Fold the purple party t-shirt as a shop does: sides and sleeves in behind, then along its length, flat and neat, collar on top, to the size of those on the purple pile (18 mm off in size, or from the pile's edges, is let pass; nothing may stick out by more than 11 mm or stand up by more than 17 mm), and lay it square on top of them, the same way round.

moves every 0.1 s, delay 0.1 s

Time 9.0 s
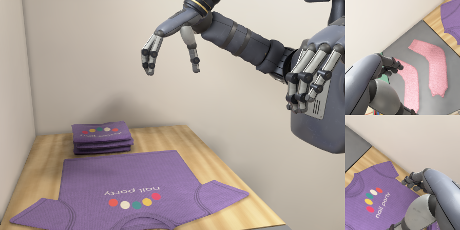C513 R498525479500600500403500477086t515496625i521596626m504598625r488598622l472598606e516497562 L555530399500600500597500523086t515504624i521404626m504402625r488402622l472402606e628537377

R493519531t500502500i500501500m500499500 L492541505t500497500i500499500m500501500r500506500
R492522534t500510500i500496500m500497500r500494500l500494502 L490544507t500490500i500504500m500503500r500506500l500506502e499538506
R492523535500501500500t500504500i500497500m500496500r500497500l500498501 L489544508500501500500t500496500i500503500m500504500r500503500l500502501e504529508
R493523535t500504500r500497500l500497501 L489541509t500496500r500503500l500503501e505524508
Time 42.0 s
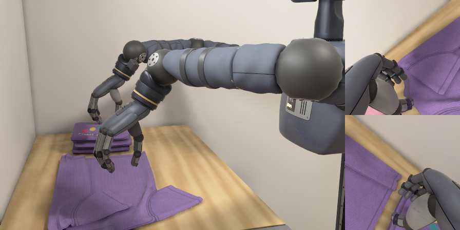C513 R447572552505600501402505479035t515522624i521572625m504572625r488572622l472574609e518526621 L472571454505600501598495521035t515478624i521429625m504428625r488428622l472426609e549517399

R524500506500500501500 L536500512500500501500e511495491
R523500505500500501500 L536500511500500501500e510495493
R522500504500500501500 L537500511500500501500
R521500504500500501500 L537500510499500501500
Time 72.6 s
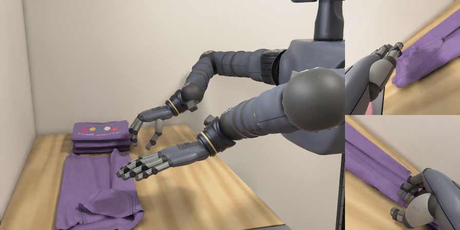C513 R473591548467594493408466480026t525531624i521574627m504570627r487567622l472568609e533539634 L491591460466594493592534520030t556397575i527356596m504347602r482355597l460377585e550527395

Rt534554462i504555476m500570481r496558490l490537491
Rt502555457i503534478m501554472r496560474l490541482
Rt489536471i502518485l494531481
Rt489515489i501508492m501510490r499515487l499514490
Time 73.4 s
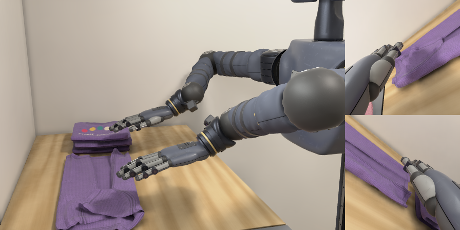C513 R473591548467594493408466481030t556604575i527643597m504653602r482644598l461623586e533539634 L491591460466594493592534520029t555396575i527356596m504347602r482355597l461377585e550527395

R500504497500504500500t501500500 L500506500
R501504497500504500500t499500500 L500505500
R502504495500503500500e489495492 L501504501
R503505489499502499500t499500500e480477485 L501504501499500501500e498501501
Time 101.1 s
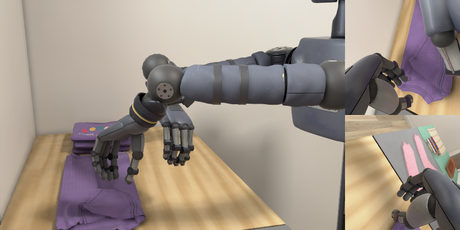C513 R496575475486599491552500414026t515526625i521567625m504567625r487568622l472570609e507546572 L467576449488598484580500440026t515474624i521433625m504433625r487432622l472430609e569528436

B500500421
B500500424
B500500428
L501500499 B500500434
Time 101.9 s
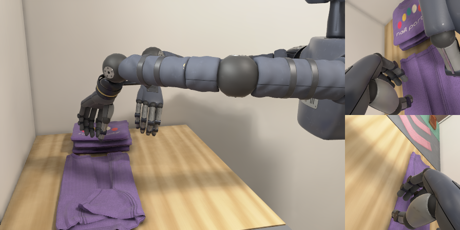C513 R481575535483599498512500401026t515526625i521567625m504567625r487568622l472570609e531546620 L444575524482598490548499412026t515474624i521433625m504433625r487432622l472430609e531528469

R500500498 L500499498 B500500474
B500500483
R500500498 L500500497
B508500499
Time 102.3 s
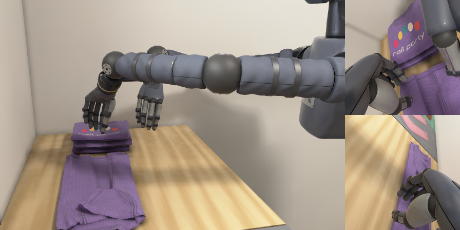C513 R481575548483599499503500400026t515526625i521567625m504567625r487568622l472570609e538546627 L443575540481598491540499408026t515474624i521433625m504433625r487432622l472430609e526528478

B523500501
B538500500
B546500500
B545500500
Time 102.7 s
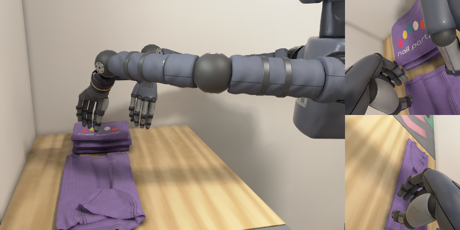C513 R473574548482598499503500400026t515526625i521567625m504567625r487568622l472570609e529546628 L435575540481598492540500408026t515474624i521433625m504433625r487432622l472430609e517528478

B536500500
L504496500 B521500500
hold
hold
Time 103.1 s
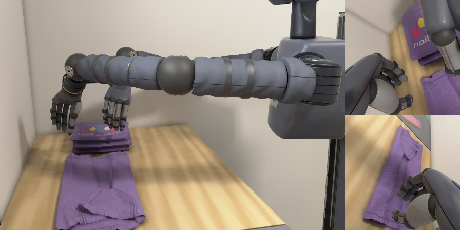C513 R455576549484599499503500400026t515526625i521567625m504567625r487568622l472570609e514546629 L417577541482598492540499408026t515474624i521433625m504433625r487432622l472430609e501528479

hold
hold
hold
hold
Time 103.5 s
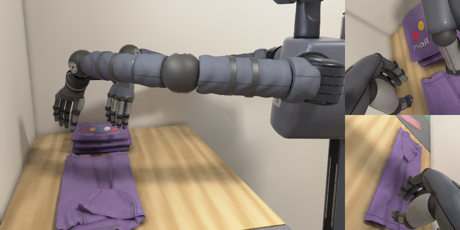C513 R458574549482598499503500400026t515526625i521567625m504567625r487568622l472570609e514546629 L420574541481598492540500408026t515474624i521433625m504433625r487432622l472430609e502528479

hold
hold
hold
hold
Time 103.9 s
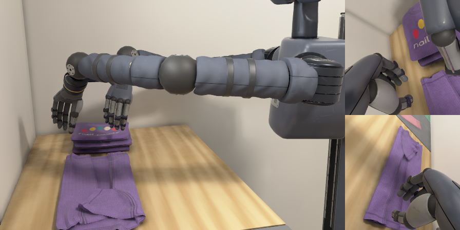C513 R457575549483599499503500400026t515526625i521567625m504567625r487568622l472570609e514546629 L419575541481598492540500408026t515474624i521433625m504433625r487432622l472430609e501528479

R498504501 L499504500
R499507501 L500506501
R499511501 L500510502
R498514502 L499514502
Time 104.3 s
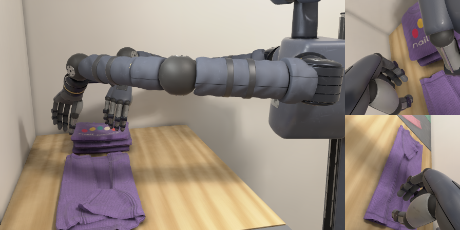C513 R457577549483599499503500400026t515526625i521567625m504567625r487568622l472570609e514547629 L419577541481598492540500408026t515474624i521433625m504433625r487432622l472430609e501529479

R498518502500500499500 L498519502500499499500
R498520502 L498520502
R498521501 L499520502
R499521501500499500500 L500521502501500500500
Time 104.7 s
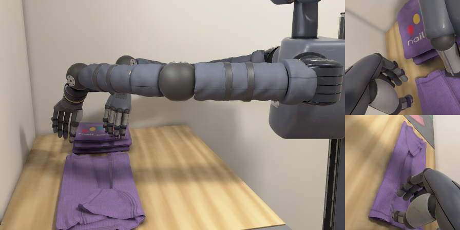C513 R456584550484599499503500400026t515526625i521567625m504567625r487568622l472570609e514551629 L418584542482598491541499409026t515474624i521433625m504433625r487432622l472430609e501533481

R499521501 L500521502
R500520501500500499500 L499521501
R500518501 L499518501
R500515501500500500500 L500515500
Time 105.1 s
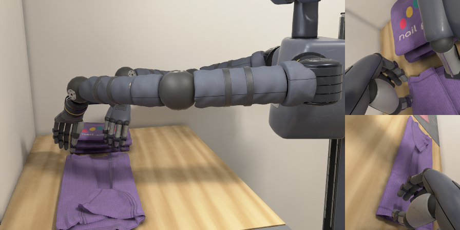C513 R455593551485599499504500400026t515526625i521567625m504567625r487568622l472570609e515555628 L418593543482598492540500409026t515474624i521433625m504433625r487432622l472430609e501539482

R500511500 L501511500
R500507500 L501507500
L500503500
R500501500
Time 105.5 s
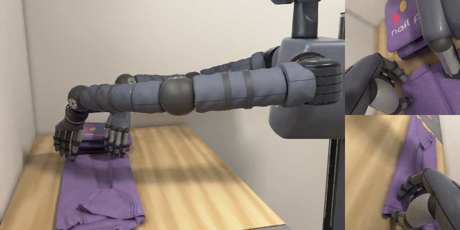C513 R455598551485599499504500400026t515526625i521567625m504567625r487568622l472570609e516558628 L418598543482598492540500409026t515474624i521433625m504433625r487432622l472430609e501542483

hold
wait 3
R500501500 L500501500
R500502500 L500502500
R500503500 L500503500
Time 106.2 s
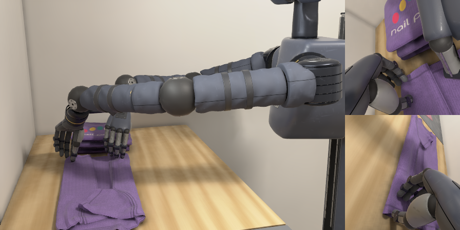C513 R455599551485599499504500400026t515526625i521567625m504567625r487568622l472570609e516558628 L418599543482598492540500409026t515474624i521433625m504433625r487432622l472430609e501542483

R500503500 L499503500
R500503500
R499503500 L500502500
R499503500 L500502500i500499500
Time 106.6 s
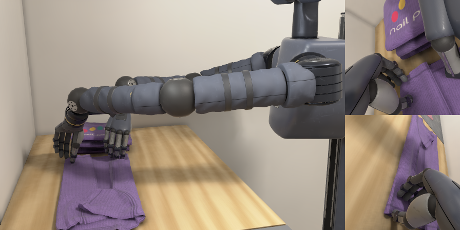C513 R455600551485599499504500400026t515526625i521567625m504567625r487568622l472570609e516559628 L418600543482598492541500409026t515474624i521433625m504433625r487432622l472430609e501543484

R500503500t500500499m499500500 L500503499
L500504500
R499504501i500501501m499501500
Rm500501500 L499504500
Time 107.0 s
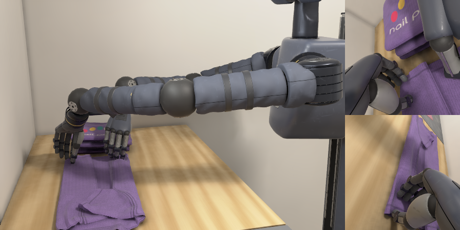C513 R455600551484599499504500400025t515526624i521566625m504567625r487568622l472570609e516559628 L418600543482598493541500409026t515474624i521433625m504433625r487432622l472430609e501543484

hold
Ri500502500
L499504499i500499501
R499505500
hold
Ri500502501
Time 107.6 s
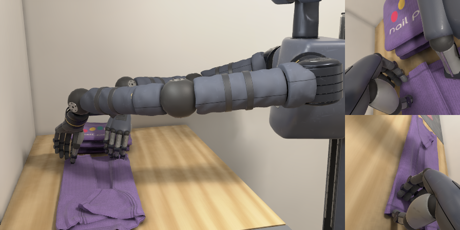C513 R455600551484599499504499400026t515526624i521566625m504567625r487568622l472570609e516559628 L418600543482598493540501409026t515474624i521433625m504433625r487432622l472430609e501543484

L499505499
Ri500503501
Rt500504500i500496500m500496500r500495500l500495500 Lt500496500i500505500m500504500r500505500l500505500
hold
Ri500496500m500495500r500495500l500494500 Lt500496500i500506500m500505500r500505500l500506500
Rt500503500i500496500m500495500r500495500l500494500 Lt500496500i500506500m500505500r500505500l500506500
R499505502t500503500i500496500m500495500r500495500l500494500 Li500506500m500505500r500505500l500506500
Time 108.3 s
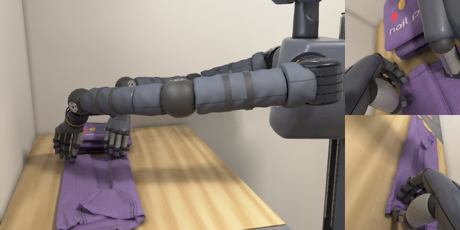C513 R455600550484599499504499400019t515529624i521563625m504564625r487563622l472565609e516559628 L418600543482598493541501409018t515471624i521437626m504437625r487437622l472436609e501543484

Rt500503500i500495500m500495500r500495500l500494500 Lt500496500i500506499m500505500r500505500l501506500
Rt500504500i500495500m500494500r500495500l501494500 Lt500496500i501507499m500505500r500505500l501506500
Ri500495500m500494500r500495500l501494500 Lt500496500m500505500r500505500l500506500
R499506502t500504500i500495500m500494499r500495500l500494500 Lt500496500i500505500m500505500r500506500l500506500
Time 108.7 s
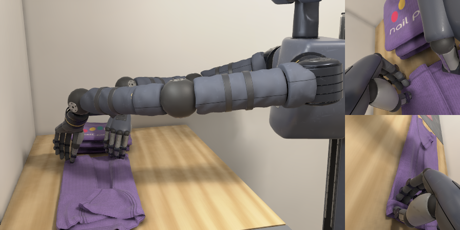C513 R455600550484599498504499400010t515533624i521558625m504558626r487557622l472557610e516559628 L418600543482598493541501409008t515466624i521444625m504443625r487444622l473444610e501543484

Rt500504500i500495500m500493499r500495500l500494500 Lt500495500i500505500m500505500r500506500l500506500
Rt500504500i501495500m500494499r500494500 Lt500495500i500505500m500505500r500506500
Rt500505500i501494499m501494500 Lt500494500i500506499m500506500
Rt500505500i500494499m501495500 Lt500493499i500502499
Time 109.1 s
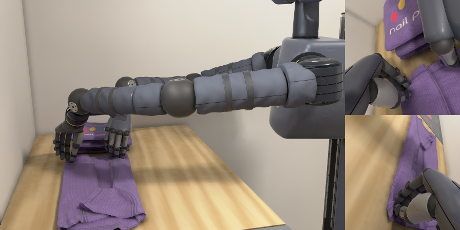C513 R455600550484599498504499400002t515536624i521554626m503552626r487551622l472550610e516559627 L418600543482598493541501409000t515463625i521448626m504449626r487450622l472450610e501543484

Rt500507499i500499499 Lt500492499
Rt500510497i499495498m500496498 Lt501485495i499510497m501504498
Rt502522492i499488496m500492496 Lt503474488i498516493m501507495
Rt504533485i498482492m501489494 Lt505466482i497521490m501510494
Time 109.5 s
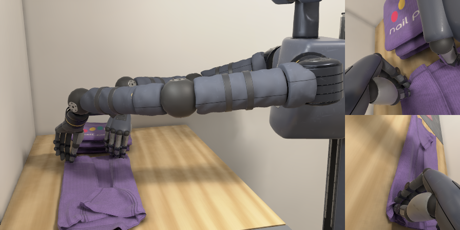C513 R455600550484599499504499400000t515537625i521552626m504550627r487547622l472549610e516559627 L418600543482598493541501409000t514460625i522448626m504452626r487453622l472452610e501543484

R499505502t504535483i498480491 Li496520491m501508495
Ri497481491m501489494 Lt505474486
R499506502t505535483
Ri498480491 L499505499
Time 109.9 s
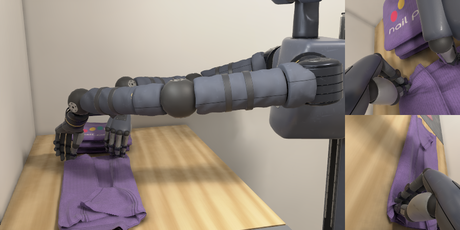C513 R455600550484599499504499400000t514539625i521551626m504549626r487547622l472549610e516559627 L418600543482598493541501409000t514453622i522452625m505453625r487453622l472452610e501543484

hold
hold
Rt506535483
hold
hold
L499506499
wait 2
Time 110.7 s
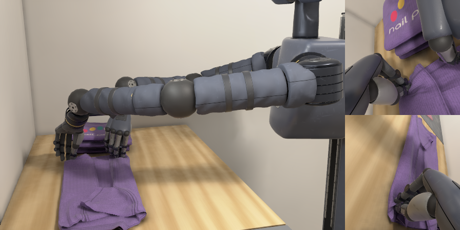C513 R455600550484599499504500400000t513539625i521550625m502549626r487547622l472549610e516559627 L418600543482598493541501409000t514453623i522452625m506453625r487453622l472452610e501544484

R499503501 L499503499
R499499501 L499499499
R499494501502500500500 L499494499500499500500
R500488501502500500500 L499488500
R501483500502500500500 L500483500501500501500
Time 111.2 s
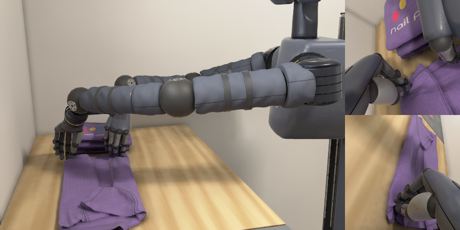C513 R455599551484599501504501400000t513540625i521549625m502549626r487547622l472549610e516558628 L418599543482598492541500409000t514453623i522452625m506453625r487453622l472452610e501543483

R501481500502500500500i497481491 L500480500
R500480500502500500500 L500480500502500501500
R500481501502500500500 L500480501
R500481502502500500500 L500481501502500501500
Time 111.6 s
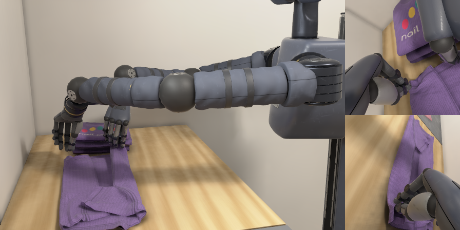C513 R455590551484599503504504400000t513540625i522549625m502549626r487547622l472549610e515554627 L417591543481598495541503409000t514453623i522452625m506453625r487453622l472452610e501539481

R500481502502500501500 L500480502503500501500t501501501i499500500m498498500r500496500l500496500
R500481502503500501500 L500481502
R500481503503500500500 L499481503502500500500t501502501i499501500
R499481504503500500500e499493499 L499480504503500500500t501500499e500489501
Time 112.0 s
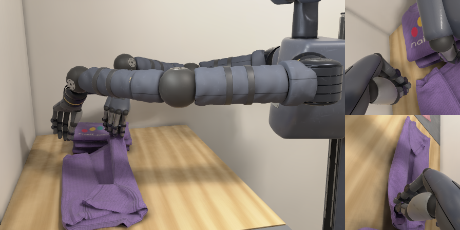C513 R455582552483598507504508400000t513541625i522549625m502549626r487547622l472549610e513549627 L417582544480598497541506409000t514454623i522449626m504451626r487450622l472448610e501536480

R499481505e498486500 L500481504503500500500t501501500i500502500m500499500
R499481504502500501500e498482501 L500481504502500501500t501504500i500499500m499498500
R499480504503500501500 L499481504503500501500t501502500i500501500
R500482504503500500500 L499482504
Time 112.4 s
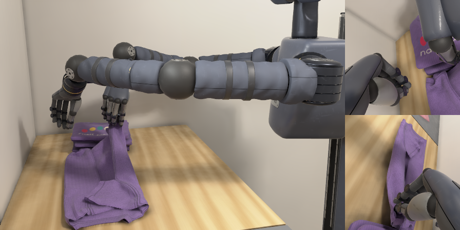C513 R454574554482598511504511401000t513541625i522549625m502549626r487547622l472549610e513543627 L417574546479598501541510409000t514454622i522448626m503450625r487449622l472448610e501531480

R499480504503500500500 L499481504502500500500t500501500
R499481505503500501500 L500481505503500501500
R499481505503500501500 L500481505503500501500
R500482504 L499481505503500501500t501501500
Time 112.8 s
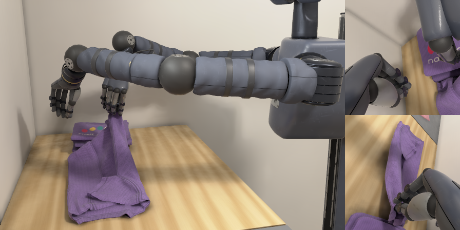C513 R454566556481597515504516401000t513541625i522549625m502549626r487547622l472549610e512538626 L416566548478597505541514410000t513455622i522449626m503449625r487449622l472448610e501529481

R500481504502500500500 L499481506503500500500
R499481506503500501500 L499482506503500500500
R499481506503500501500 L499482506503500501500m500501500
R499482506503500501500 L499481505503500501500
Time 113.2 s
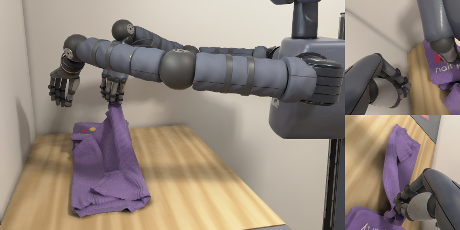C513 R453557558481596518504519402000t513541625i522549625m502549626r487547622l472549610e511533625 L416558550478597510541518411000t513456622i522450626m503449625r487449622l472448610e501526483

R499482506503500501500 L499482506m501501500
R499484506503500500500 L499484506502500500500
R499486505502500500500 L499487505502500501500t501500500
R499490503 L500490503
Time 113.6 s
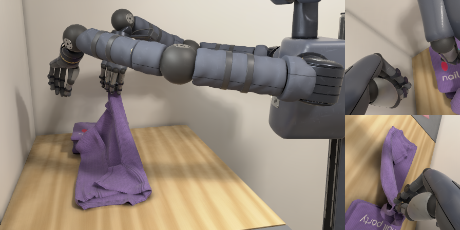C513 R453550561480595522504523403000t513541625i522549625m502549626r487547622l472549610e511528623 L415550553477596513541522411000t513456622i522450626m503449626r487449622l472448610e502523487

R499493502501500500500 L500493502501500500500
hold
hold
hold
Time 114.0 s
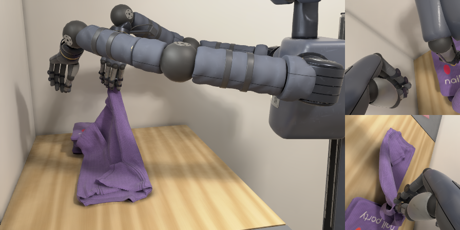C513 R453548562480595523504524403000t513541625i522549625m502549626r487547622l472549610e511526622 L415548554477596514541523411000t513456622i522450626m504449626r487449622l472448610e502522488

hold
hold
hold
Lm500501499
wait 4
L500499494
L501500487
L502501478499500499500
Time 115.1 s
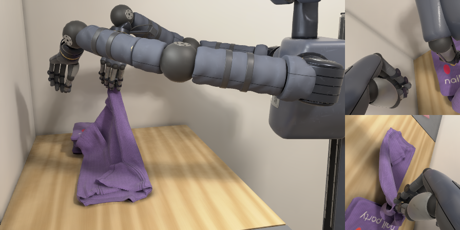C513 R452548562480595523504524403000t513541625i522549625m502549626r487547622l472549610e511526622 L415548553477596514540523411000t513456622i522450626m503449625r487449622l472448610e502522487

L503501472e501498475
L504501467498500499500
R501499500 L506502464498500498500
L507504464498501498500
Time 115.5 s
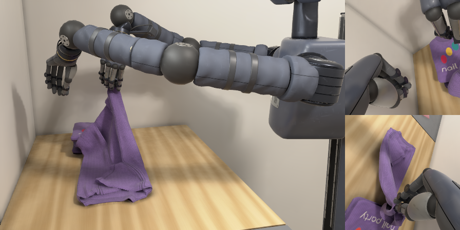C513 R452548562480595523504524403000t513541625i522549625m502549626r487547622l472549610e511526622 L416548542478597512541521411000t513456622i522450626m503449625r487449622l472448610e503522477

L508506465498501498500
L509507467498501498500
L511508468498501498500e507502472
L513511468498501497500e510502471
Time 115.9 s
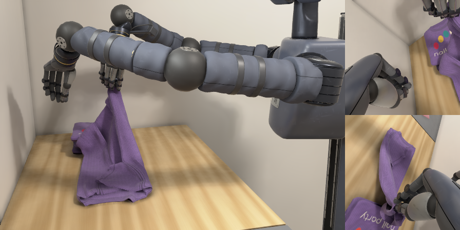C513 R453548562480595523504524403000t513541625i522549625m502549626r487547622l472549610e511526622 L420551526481598510540517410000t513456622i522450626m503449625r487449622l472448610e505524464

L514514468498501497500
L515517469498501497500
L517519470498501497500
L518521471499501497500
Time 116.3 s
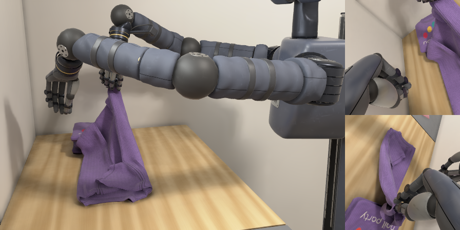C513 R453548562480595523504524403000t513541625i522549625m502549626r487547622l472549610e511526623 L426557513485599507540513409000t513456622i522450626m503449625r487449622l472448610e510526451

L519522471499501498500
L520522473498501498500
L521523475498501497500e517506476
L521523477498501497500
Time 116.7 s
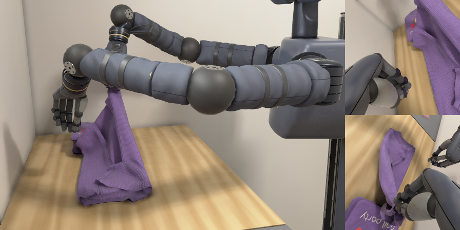C513 R453548562480595523504524403000t513541625i522549625m502549626r487547622l472549610e511526623 L435566500488599505539510408000t513456622i522450626m503449625r487449622l472448610e517531439

L521523478498501497500i500499500
L523523480499501497500
L525522481499502496500
L528521482499502496500
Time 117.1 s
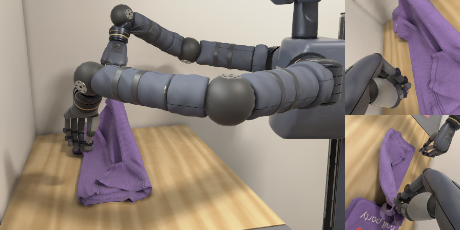C513 R453548562480595523504524403000t513541625i522549625m502549626r487547622l472549610e511526622 L444577491492600503538506408000t513456622i522449626m503449625r487449622l472448610e524535429

L529522483498502496500i500501500
L527524486498502496500
L522526489499501497500
L514526493499501498500e508505494
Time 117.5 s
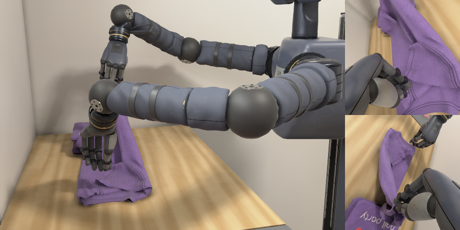C513 R453548562480595523504524403000t513541625i522549625m502549626r487547622l472549610e511526622 L457586483498600501535502406000t513456622i523449626m503449625r487449622l472448610e533538422

L506524497m501501499e503503498
L502519499500500499500
L501514500
L500507500
